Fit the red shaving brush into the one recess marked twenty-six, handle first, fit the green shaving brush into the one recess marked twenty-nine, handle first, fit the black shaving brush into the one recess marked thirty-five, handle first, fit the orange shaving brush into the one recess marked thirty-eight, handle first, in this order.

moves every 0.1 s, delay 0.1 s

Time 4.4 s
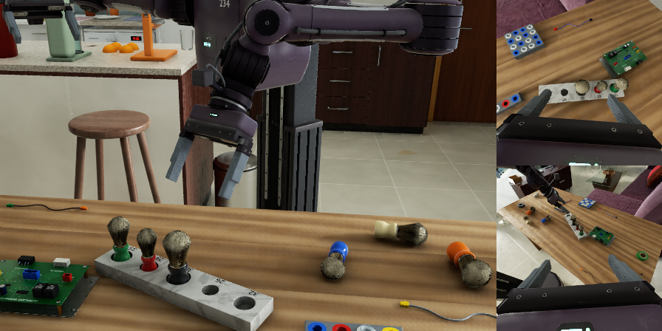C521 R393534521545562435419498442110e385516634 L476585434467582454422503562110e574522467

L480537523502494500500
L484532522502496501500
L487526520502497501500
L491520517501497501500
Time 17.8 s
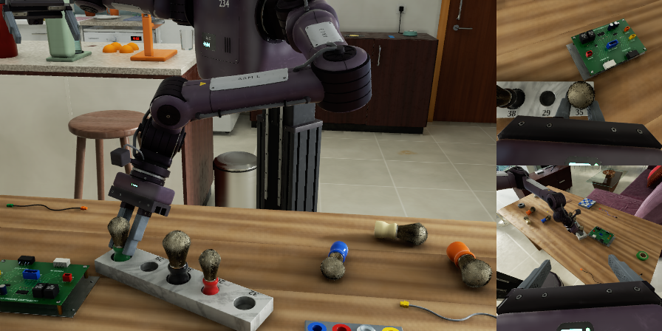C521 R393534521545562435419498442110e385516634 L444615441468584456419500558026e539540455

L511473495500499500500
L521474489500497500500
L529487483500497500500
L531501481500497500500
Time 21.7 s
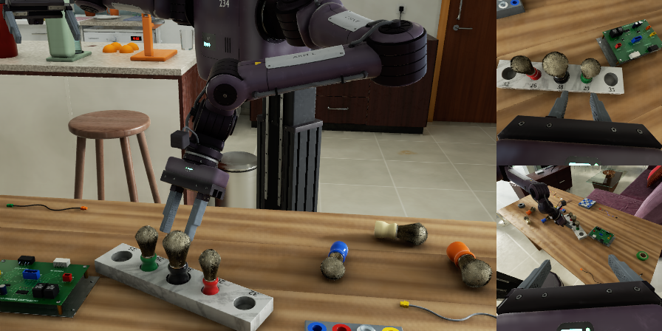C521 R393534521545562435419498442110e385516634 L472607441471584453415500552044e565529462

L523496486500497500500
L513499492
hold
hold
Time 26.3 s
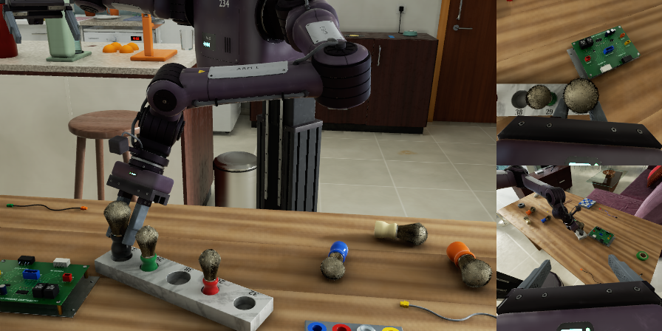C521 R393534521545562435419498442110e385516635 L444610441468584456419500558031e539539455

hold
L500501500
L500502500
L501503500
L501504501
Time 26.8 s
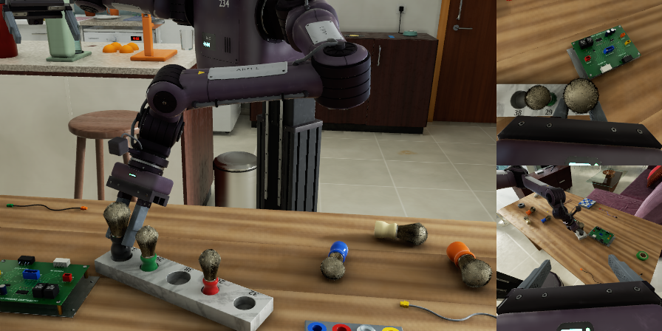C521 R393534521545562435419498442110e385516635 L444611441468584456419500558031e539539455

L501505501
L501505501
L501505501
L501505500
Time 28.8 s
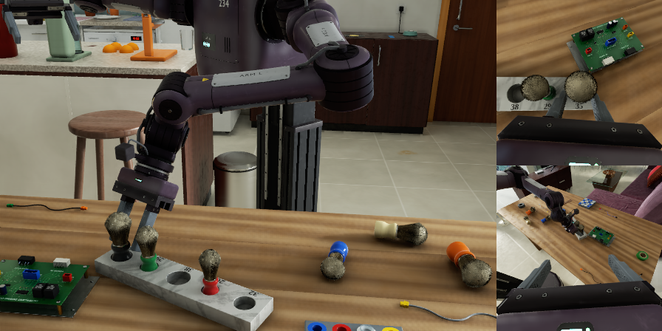C521 R393534521545562435419498442110e385516635 L448612446468584456419500558046e543539456

L541486517505497498500
L549493505508495497506
L553498497510494497500
L554500493510494497508
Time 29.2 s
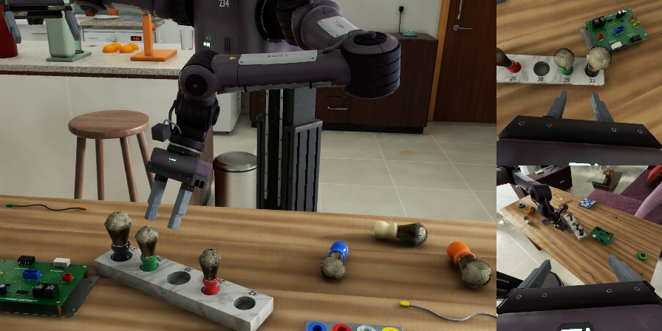C521 R393534521545562435419498442110e385516634 L466607452473588462416497554050e559532459

L554500493509494496500
L553499493509494496500
L553499493510494497500
L552499493510494497505
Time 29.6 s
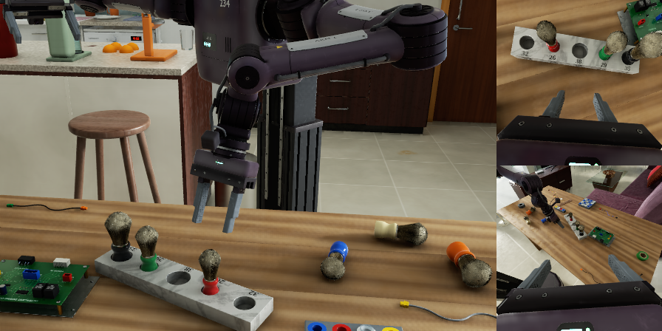C521 R393534521545562435419498442110e385516634 L489607449480594473411494545054e577521470

L552499494509494497500e527484526
L553498494509494497500e524487527
L552498494509494497500e518485524
L553499494510494496505e515486521
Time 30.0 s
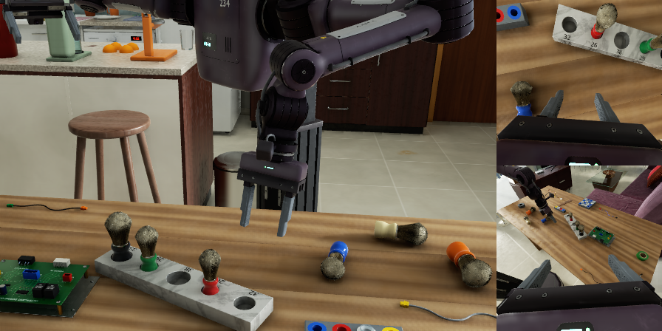C521 R393534521545562435419498442110e385516634 L513607446486598485407492536059e588513483

L552499494510494496500
L552498494509494497500
L552498494509494497500
L552498494509495497500
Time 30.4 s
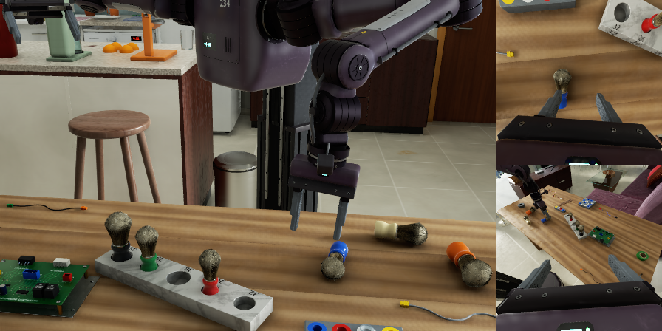C521 R393534521545562435419498442110e385516634 L536606443491600498404492526064e593507490

L552498494509495496500
L552498494509494496500
L552498495509494496500
L551498495509494497500e491492490
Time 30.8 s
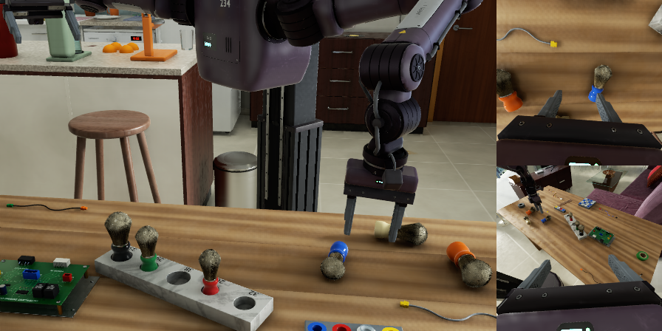C521 R393534521545562435419498442110e385516634 L558606440496599512402494516064e592504491

L551498494509494497500e485486484
L551497494509494496500e481488479
L550497494509495496500e480495476
L548498495509495497500e478501473
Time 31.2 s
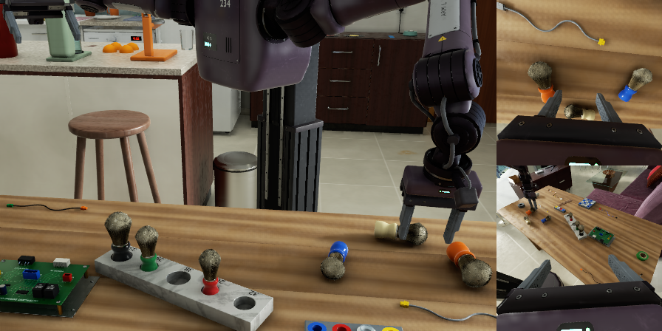C521 R393534521545562435419498442110e385516634 L581605438499597526400497507064e585500483

L541498496507495497500e478503475
L531498498505496497500e481504480
L516498500
L505498501
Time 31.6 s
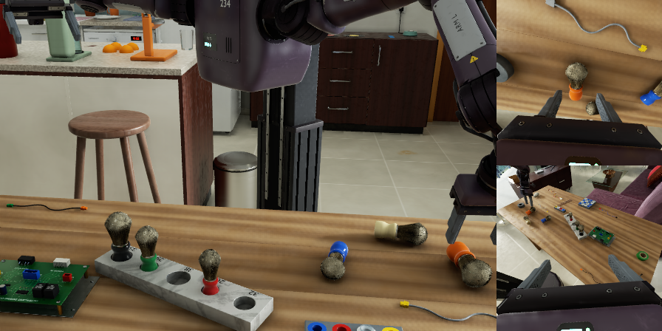C521 R393534521545562436419498442110e385516634 L597605436500593536400500500064e578501475

hold
L501499502500500500500
hold
L500500501
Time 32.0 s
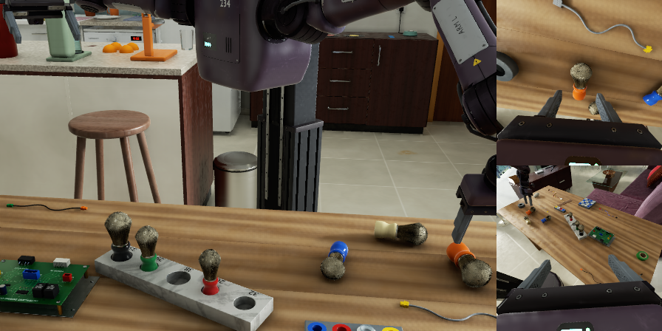C521 R393534521545562435419498442110e385516634 L598604436500593536400500500064e578501474

L500501502
L499508507
L498517512500499500500
L499524513
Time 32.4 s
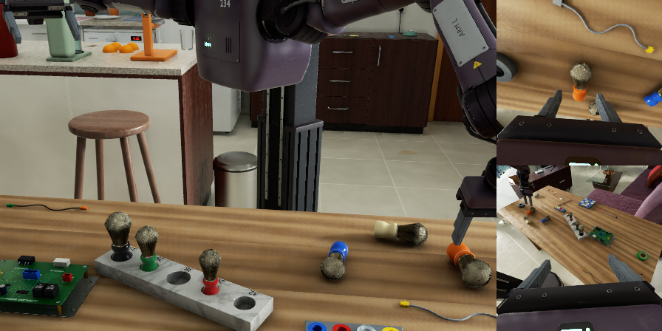C521 R393534521545562436419498442110e385516634 L597607437500593536400500500064e579502475

L500527513500499500500
L500524512
L500519509
L500514507
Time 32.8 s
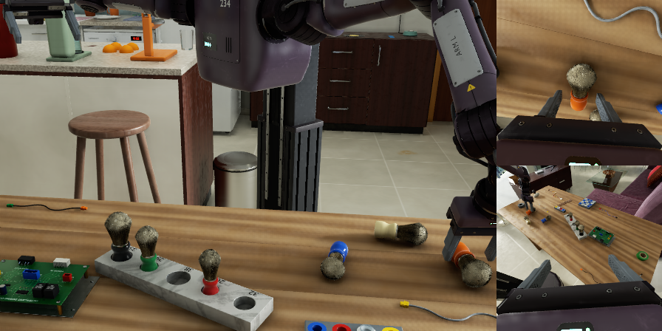C521 R393534521545562436419498442110e385516634 L597618442499593536400500499064e580506475

L500509506
hold
L500500502
hold
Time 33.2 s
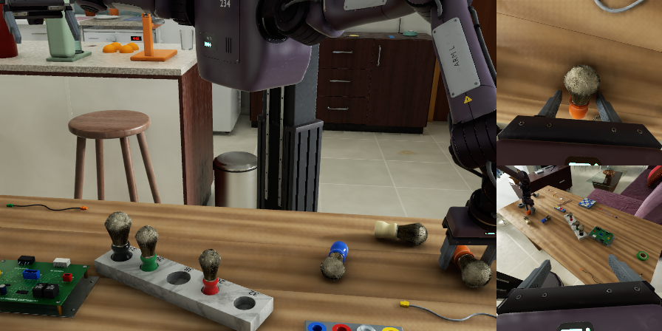C521 R393534521545562435419498442110e385516634 L597622444499593536400500499064e580506475

L500499501499500500460
L500499501499500500460
L500499501500500500460
hold
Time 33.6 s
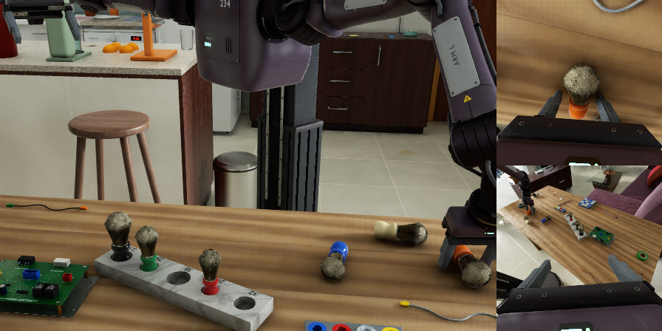C521 R393534521545562435419498442110e385516634 L597622443499593536400500499050e580506475

L501499501500500500460
L501499501500500500464
hold
hold
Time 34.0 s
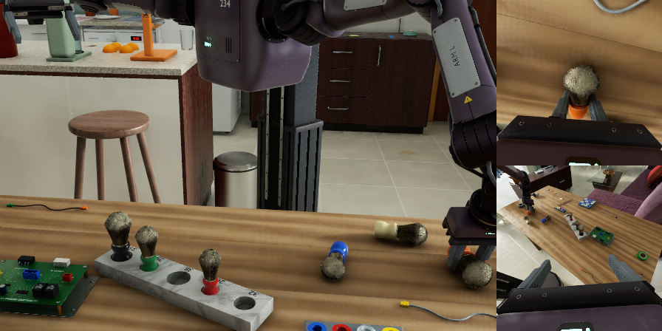C521 R393534521545562435419498442110e385516634 L597622443499593536400500499034e580506475

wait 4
L497488501
L492476501499500500500
L486466500494501501500
L479462498489503503500
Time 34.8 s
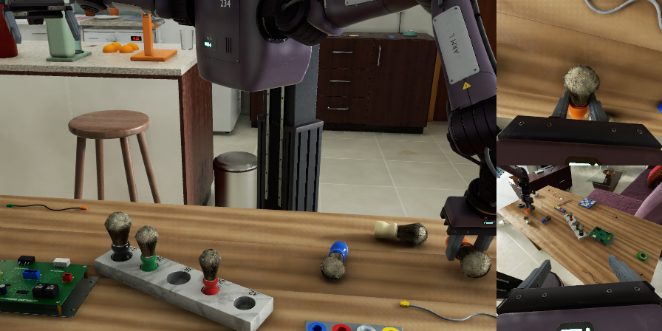C521 R393534521545562436419498442110e385516634 L593614443499595532400499499034e581498479

L471465498486504504500
L463473497485505505500e514478536
L457483497484505505500e515488534
L454490496484505505500e513494529
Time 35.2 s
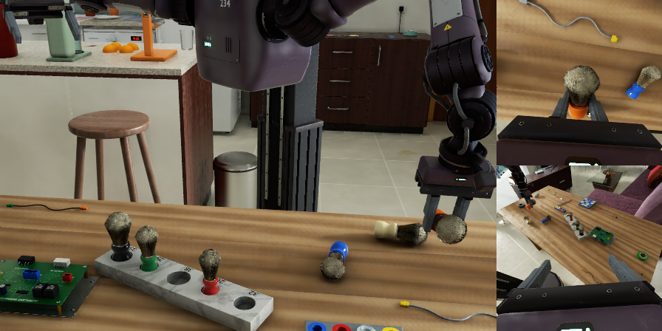C521 R393534521545562435419498442110e385516634 L578602441495599510400494507034e587487496

L452495496484505505500
L451497497483505506500
L451498498483505506500
L452497498483505505500
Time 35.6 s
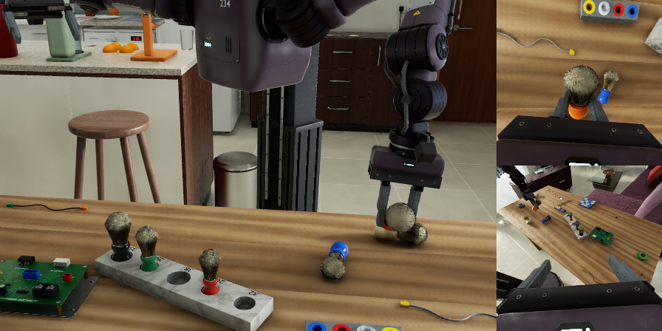C521 R393534521545562436419498442110e385516634 L556600439488598486402490517034e591488504

L452498497483505505500
L451498497483505505500
L451497498483505505500e504514494
L451497498483505505500e504516490
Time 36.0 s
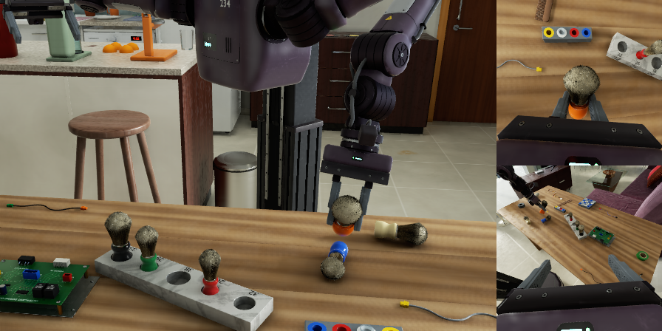C521 R393534521545562435419498442110e385516634 L535600437479590462404489527034e594492504

L452497498483505505500e500517483
L451497498483506505500e498518478
L451496498483506505500
L452496498483505505500
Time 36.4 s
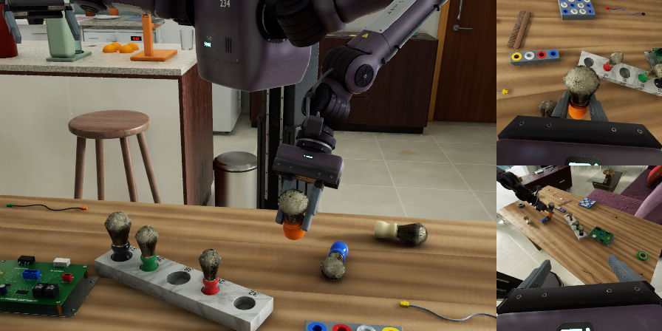C521 R393534521545562435419498442110e385516634 L513599435469576443408491538034e593499496

L453496498483505505500
L453496498484505505500
L455497497484505504500
L458498496485505504500
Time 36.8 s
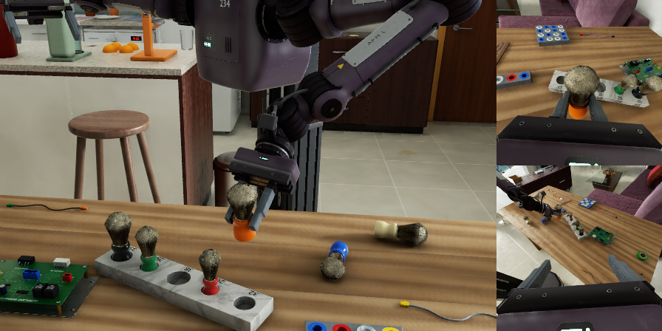C521 R393534521545562435419498442110e385516634 L492597433460558429411496546034e586511480

L459501492486504504500
L460504487487503504500
L464510481491502503500
L471516478
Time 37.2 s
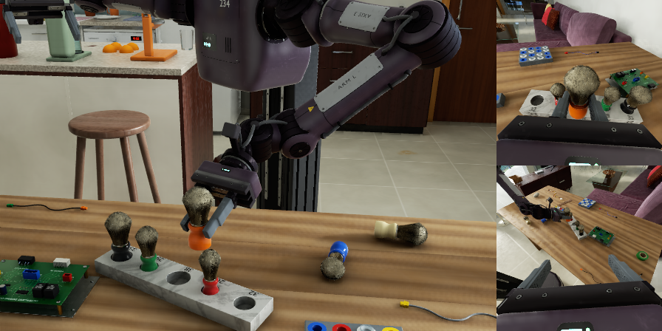C521 R393534521545562435419498442110e385516634 L475600427455543422414500550034e573528467

L483519484
L494520494
L500512500
hold
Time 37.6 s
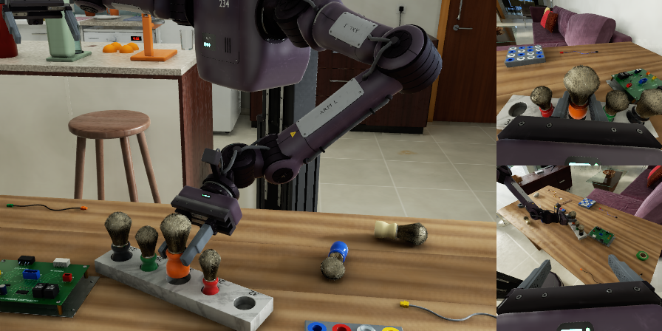C521 R393534521545562435419498442110e385516634 L470608422454542422414500551034e567534464

hold
hold
L500500501
L500502501
L501504501
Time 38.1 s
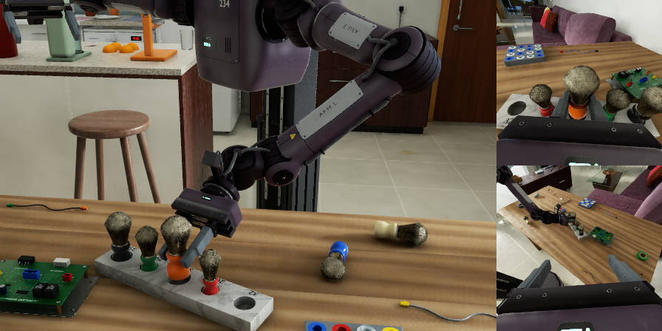C521 R393534521545562435419498442110e385516634 L470608422454543422414500551034e567535464

L501504501
L500505501
L500505501
L501505501
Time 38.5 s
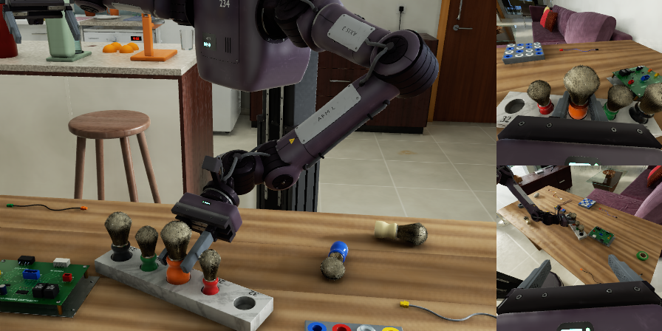C521 R393534521545562435419498442110e385516634 L470611422454543422414500551034e566536464

L501504502
L500504502
L500505501
L501504501
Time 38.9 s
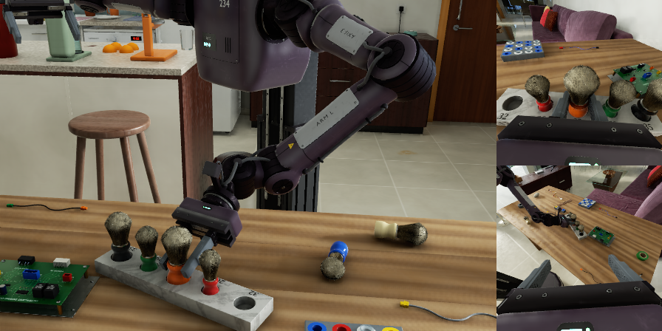C521 R393534521545562435419498442110e385516634 L470613423454543422414500551034e565538463

L501501501
hold
hold
L501501501500500500516
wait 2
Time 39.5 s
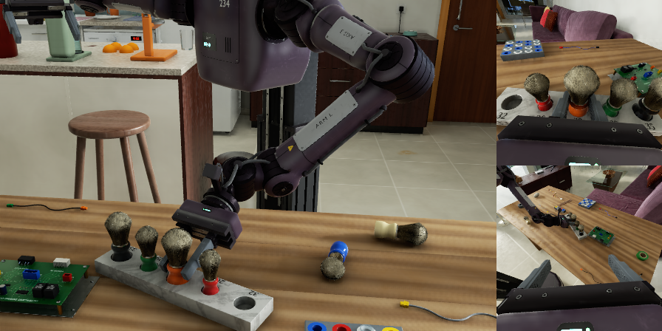C521 R393534521545562435419498442110e385516634 L470614423454542422414500551034e565538463

hold
L500499501
hold
L502497503
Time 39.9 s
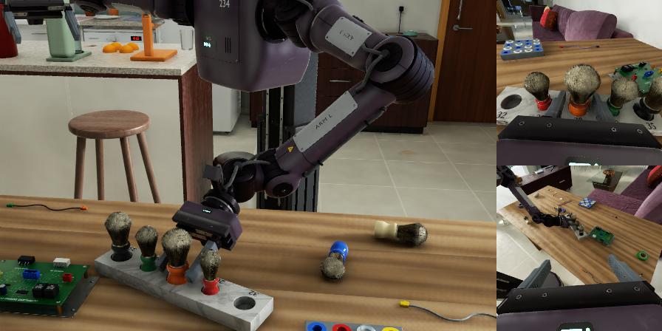C521 R393534521545562435419498442110e385516634 L470614422454542422414500551050e565538463

L506494509
L510490517
L515485525
L521482529
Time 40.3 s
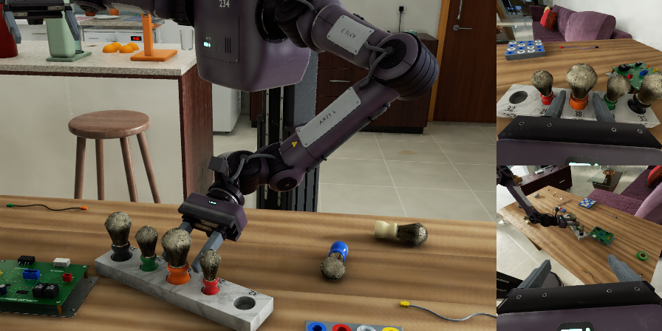C521 R393534521545562435419498442110e385516634 L474610429454543422414500551050e568536464

L527482528
L531484526
L533485522
L532488517
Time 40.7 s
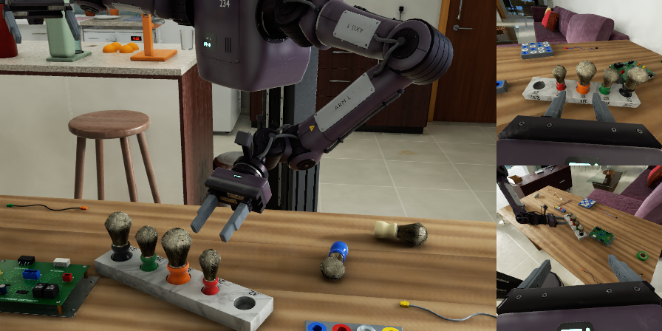C521 R393534521545562435419498442110e385516634 L487603441454543422414500551050e574529468

L526491512
L518494508
L509497505
L502499502
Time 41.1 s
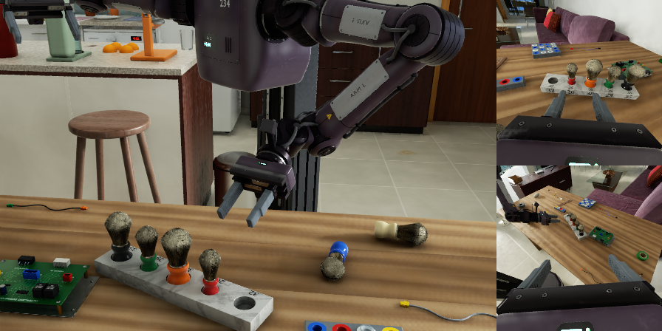C521 R393534521545562435419498442110e385516634 L495600444454542422414500551050e577524470

hold
hold
hold
hold
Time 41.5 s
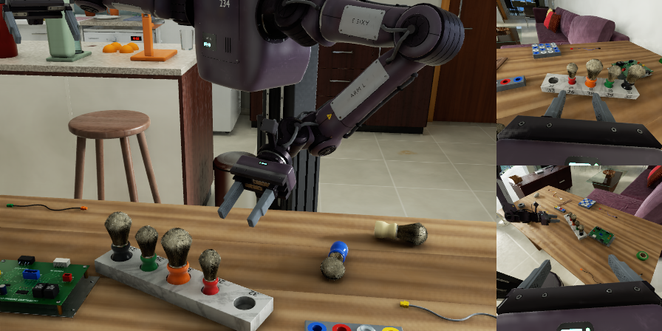C521 R393534521545562435419498442110e385516634 L495600444454542422414500551050e577524470

hold
hold
hold
hold
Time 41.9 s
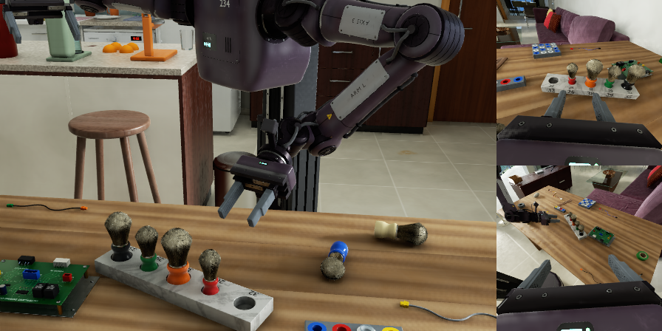C521 R393534521545562435419498442110e385516634 L495600444454542422414500551050e577525470

hold
hold
hold
hold
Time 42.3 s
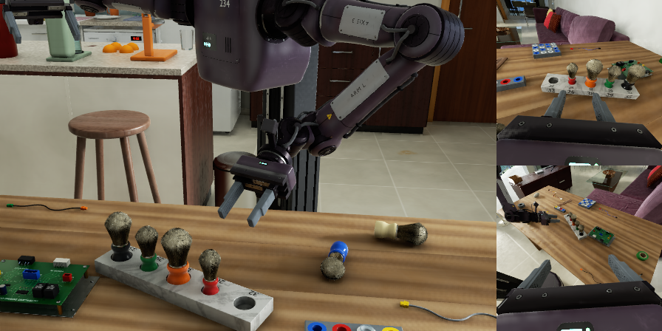C521 R393534521545562435419498442110e385516634 L495600444454542422414500551050e577525470

done
